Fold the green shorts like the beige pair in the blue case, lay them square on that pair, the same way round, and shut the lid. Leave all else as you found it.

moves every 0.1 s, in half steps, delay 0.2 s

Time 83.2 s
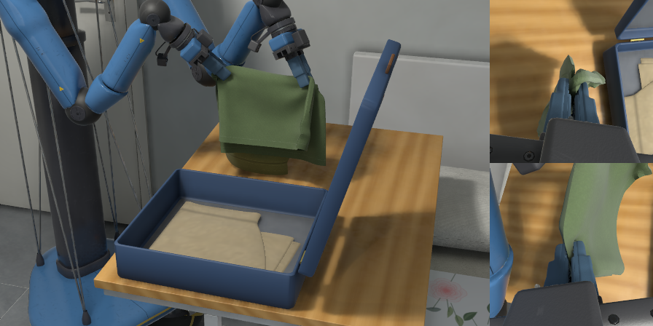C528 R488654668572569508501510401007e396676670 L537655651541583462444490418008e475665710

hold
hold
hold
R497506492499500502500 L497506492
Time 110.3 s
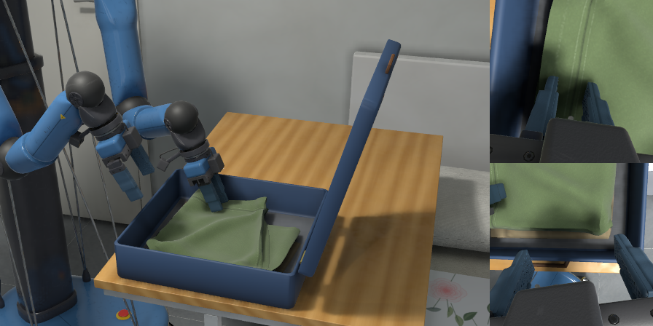C528 R446680572542591500487506401090e369678602 L484714608536593489471500404029e425684680

L490502503
L489502502
L489502502
L489502502
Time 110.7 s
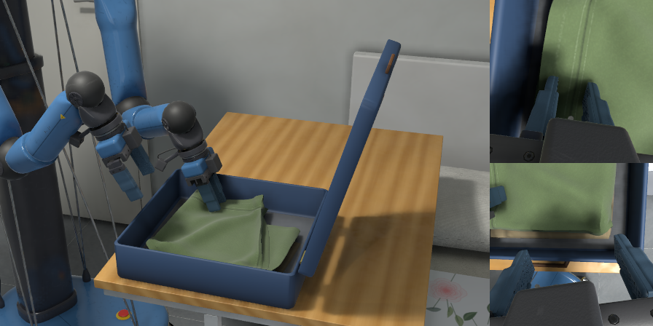C528 R446680572542591500487506401090e369678602 L483714608536593489471500404029e424684681

L492494503
L495482502
L497470501
L498464499500500500510
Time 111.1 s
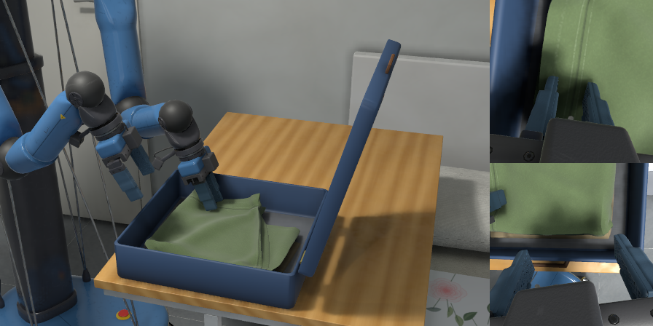C528 R446680572542591500487506401090e369678602 L481713609536593489471500404029e424684681

L498464499
L499464502498502499520
L501464503499506497500
L501464503500508496530
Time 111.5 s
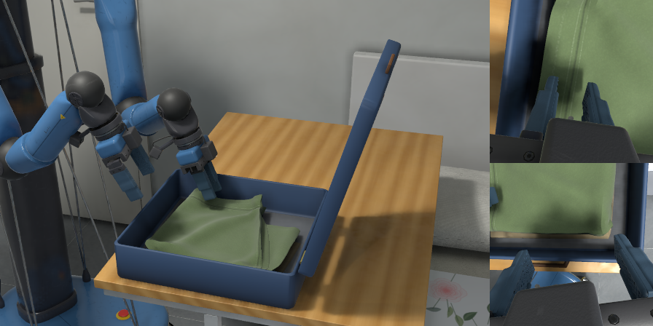C528 R446680572542591500487506401090e369678602 L480705609536593489471500404029e425684679

L500462500500508496500
L502460501498510495540
L501460503498512495500
L501464503498512495500
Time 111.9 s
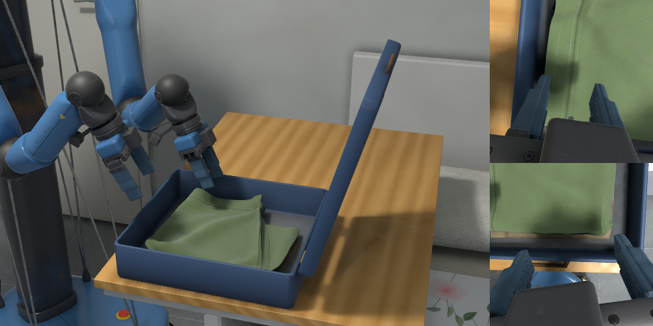C528 R446680572542591500487506401090e369678602 L481697609538591486465500406052e425684678

L502478501500508496500
L502492501
hold
hold
